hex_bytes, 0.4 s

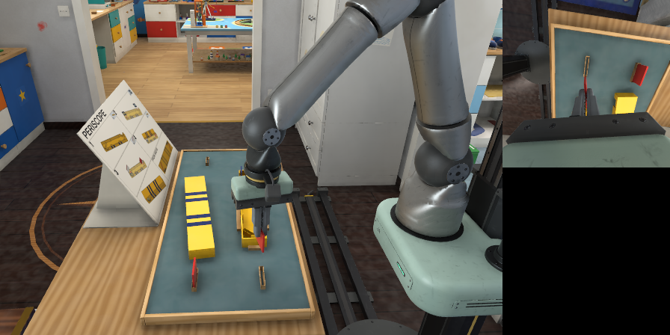R 24 486 610, -1 100 0, -97 -1 -26, 3. Camera 609, 1 49 87, 100 -1 0

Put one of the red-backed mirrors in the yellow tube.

49E7937F38128022F1FFF
